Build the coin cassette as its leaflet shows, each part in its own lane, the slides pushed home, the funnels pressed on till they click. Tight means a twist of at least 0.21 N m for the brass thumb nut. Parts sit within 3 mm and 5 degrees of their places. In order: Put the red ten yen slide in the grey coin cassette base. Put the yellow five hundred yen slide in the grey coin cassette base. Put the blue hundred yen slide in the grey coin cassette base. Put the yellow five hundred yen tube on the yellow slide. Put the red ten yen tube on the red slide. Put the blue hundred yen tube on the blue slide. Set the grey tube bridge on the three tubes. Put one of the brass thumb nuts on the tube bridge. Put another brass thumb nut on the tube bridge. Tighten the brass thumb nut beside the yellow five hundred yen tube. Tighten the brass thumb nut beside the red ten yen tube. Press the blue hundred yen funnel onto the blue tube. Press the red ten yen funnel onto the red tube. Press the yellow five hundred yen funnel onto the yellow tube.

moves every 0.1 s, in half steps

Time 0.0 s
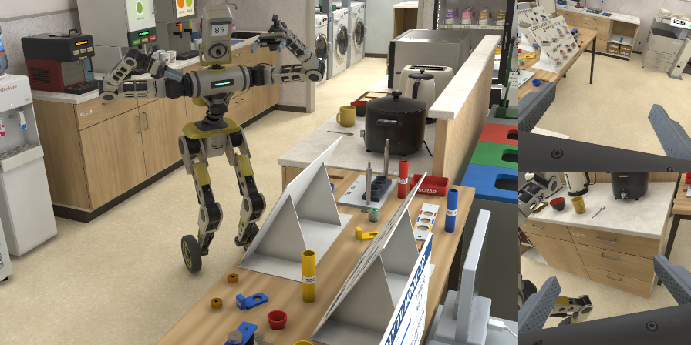C521 R413621850590543506509496400110e321640886 L504595848473527408405509531110e562634921

hold
R500496500 L500496500
R500486500e500486500 L500486500e500486500
R500474500e499472501 L500474500e500474500
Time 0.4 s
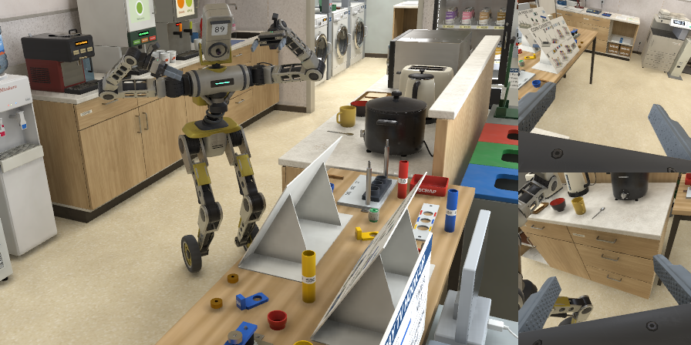C521 R413620850590543506509496400110e321639886 L504594848473527408405509531110e562633920

R500462500e499462501 L500462500e500462500
R500452500e501458496 L500454500e499454499
R500450500e501458493 L500450500e497452497
R500456500e501462496 L500456500e499458499
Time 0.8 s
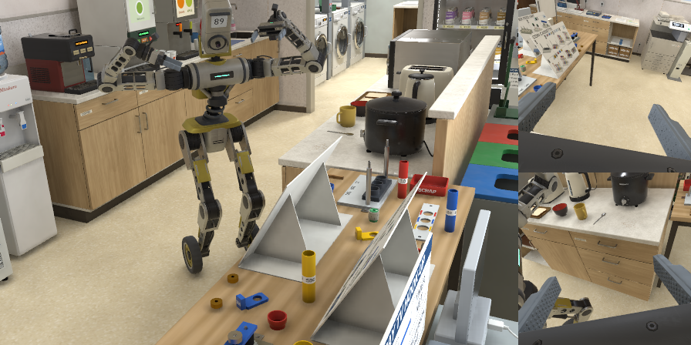C521 R413609850590543506509496400110e321630885 L504583848473527408405509531110e561623920

R500462500e500466497 L500462500e499464499
R500468500e500468500 L500468500e500468500
R500470500e500468500 L500468500e500468500
R500468500e499466501 L500468500e501468501
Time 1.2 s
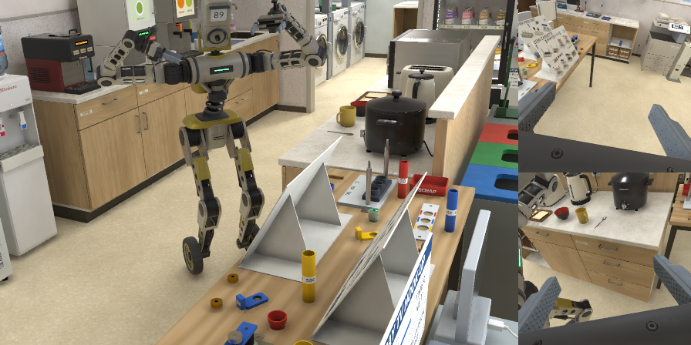C521 R413601850590543506509496400110e321623885 L504575848473527408405509531110e561616920

R500464500e500462500 L500464500e500464500
R500464500e500462500 L500464500e500464500
R500464500e500464500 L500464500e500462500
R500460500e499460501 L500460500e500460500
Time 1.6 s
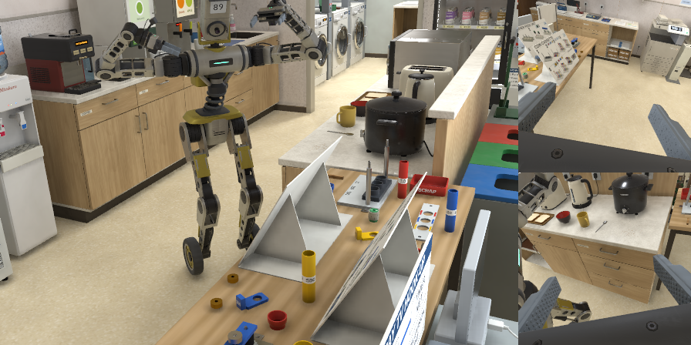C521 R413593850590543506509496400110e321615885 L503567848472527408405509531110e561608920

R500460500e500458503 L500460500e501460501
R500460500e499458501 L500460500e500460500
R500460500e500458503 L500462500e501460501
R500468500e498458509 L500468500e503464506
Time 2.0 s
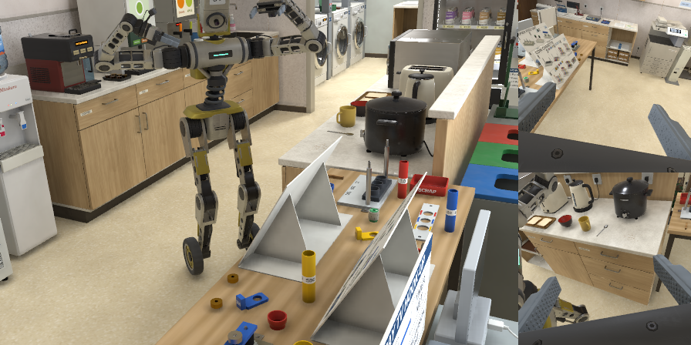C521 R413585850590543506509496400110e321606885 L503558848472526408405509531110e561599920

R500480500e499470510 L500480500e503476506
Re499488504 Le501492501
L500498500
R500500500
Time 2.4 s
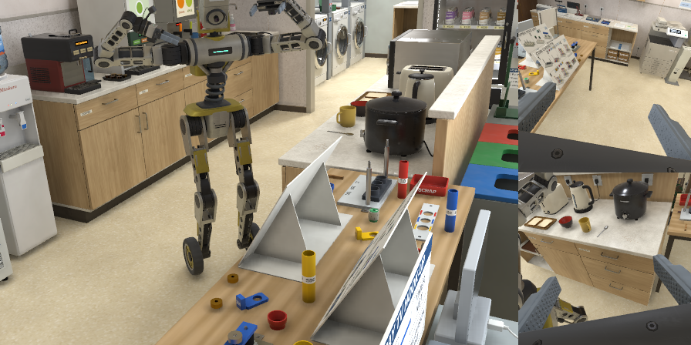C521 R413583850590543506509496400110e321602887 L503557848473527408405509531110e562596921

hold
hold
R499500480500516500460 L522516518506488500460
R500500459501532499460 L545534536511476500460
R499500442501548499460 L566548555517466499460
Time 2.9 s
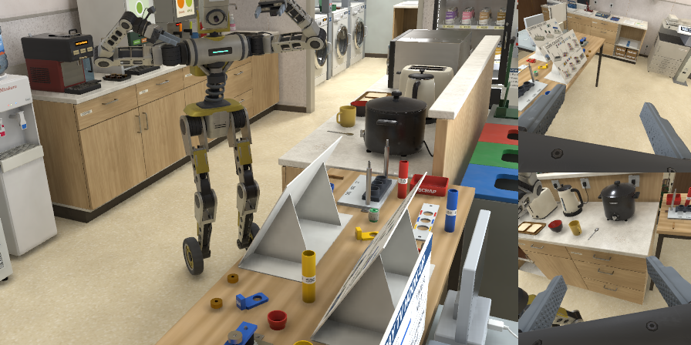C521 R413583846590542496497496400080e320602889 L508561852481530407403508523073e564596925

R499502428501558499471 L578558566520458499465
R495502422501562499500 L582564570521454501500
R494502424501562499500e501472514 L582564573524454503500
R493504425501560499500 L584564574524456506500
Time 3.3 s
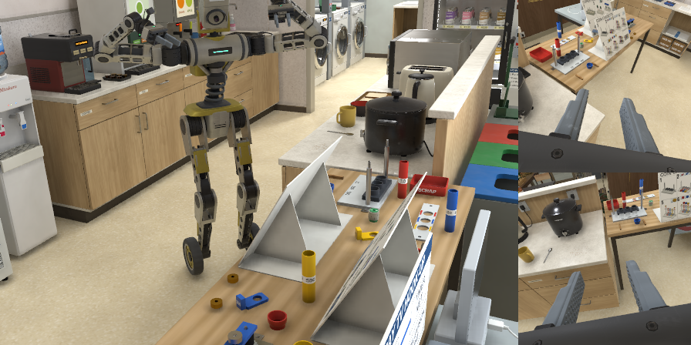C521 R412584830580542458455498411051e320597893 L525574867510544411401506491038e568597941

R490504428501560499500 L584564574521456506500
R490502434500556497500 L581564575523454508500
R492500441499550499500 L579562576522454509500
R491502445499548499500 L579564576519456512500
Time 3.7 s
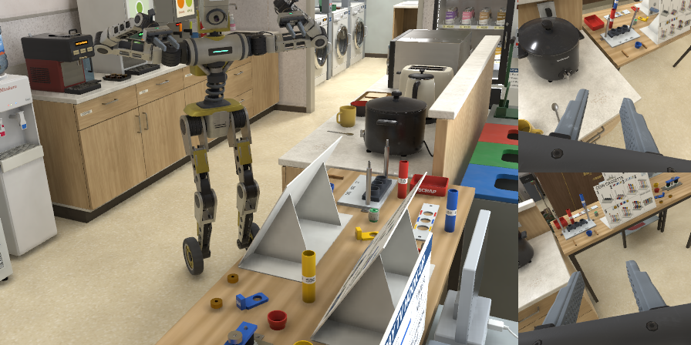C521 R410585815558542430423499436051e322586892 L543588883535559427409504459038e568600959

R491502448500546497500 L578564578518456513500
R491500456500540497500 L577562579519456515500
R493500466500530497500 L575562578518456516500
R495500482499518499500 L574562579515456516500e454496594
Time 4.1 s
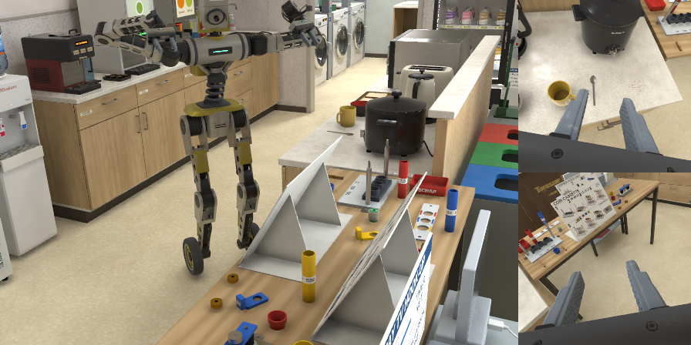C521 R409585806536541416408500461051e327576886 L560601900548572450427501432038e561601982

L571560576512458517500e452496584
L558548564509464517500
L543536548508472512500
L524520525
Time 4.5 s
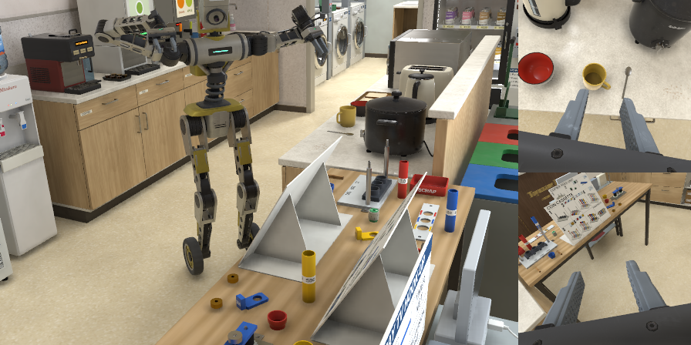C521 R408585805533540415407500464051e328575886 L572611913550580467446499416038e552600996

L509506508501496501500
hold
hold
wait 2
B501500498
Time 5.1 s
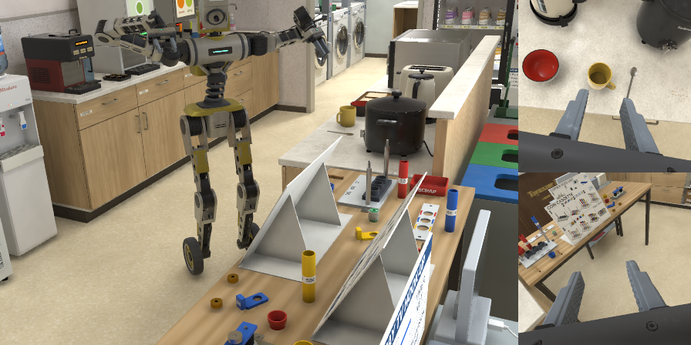C521 R408585805533540415407500464051e328575886 L574613915550581470449500414038e552599997

B505500491
B511500482
L500500497 B516500472
R500502497 B522499463
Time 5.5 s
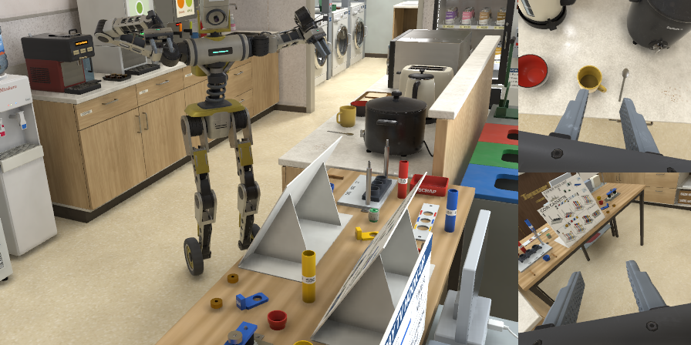C521 R404585803529540413405500468051e327575888 L574613905549581467444500417038e556599988

L500500497 B527499454
B531498446
R500502497 B534498439
L499500499 B538498433
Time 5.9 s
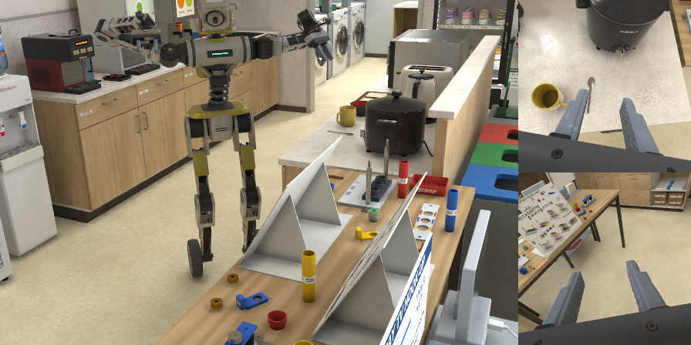C521 R387585798515540410401500484051e325575894 L572613871543581460432500427038e568599956

R497500500 B541498428
L500500497 B544497424
B545496422
B546496420
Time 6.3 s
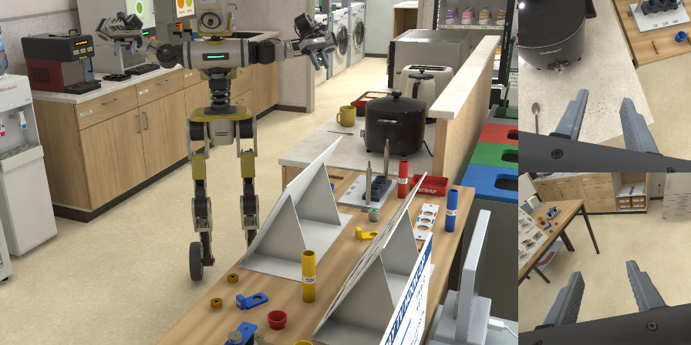C521 R363585796494540409400500506051e324575903 L560613825533581452417500444038e575599908

B546496419
B546497419
B545497421
B543497425
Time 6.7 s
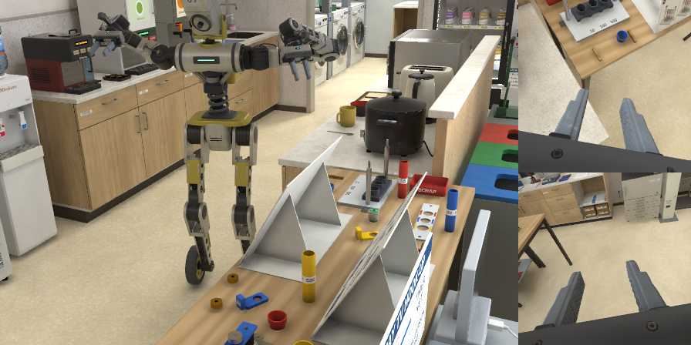C521 R338585799472540413405500530051e326575913 L535613780520581445406500466038e570599857

B541497429
B538498434
B534498440
B530498447
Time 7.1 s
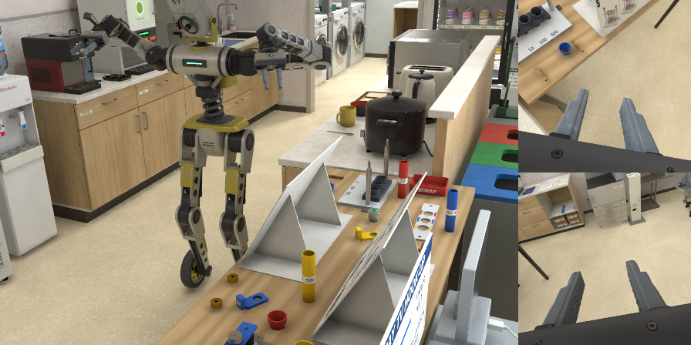C521 R318585807455540420413500549051e329575921 L507613748509581442401500485038e557599816

B526499455
R500500500 B521500464
L503500503 B515500473
B510500482
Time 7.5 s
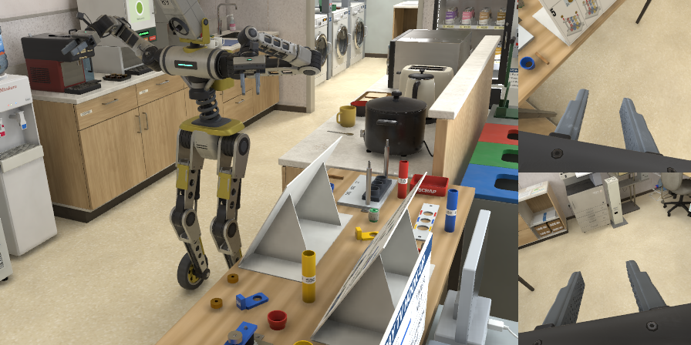C521 R307585812446541426419500559051e331575924 L489613732502581442400500497038e546599795

R501498501
L501500501 B504500502
R503500500 B509500511
B518500520
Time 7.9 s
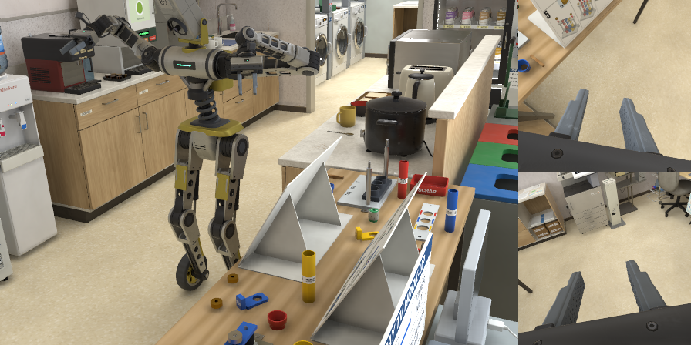C521 R306585811446540426419500559051e330575922 L488613731502581441400500497038e544599793

B526501530
R497502494 L500500497 B534501538
R501500496 B541502546
L501500499 B547502554
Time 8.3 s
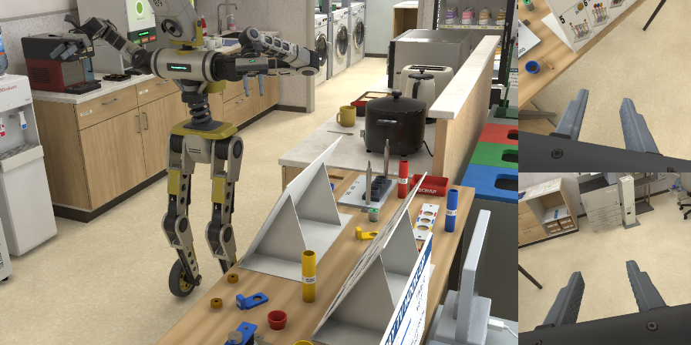C521 R305585784455540420413500550051e317574898 L495613726508581442401500486038e544599794

B553503561
R500500497500498500500 L501502499500498500500 B557503567
R501500496 B561504571
B565505575
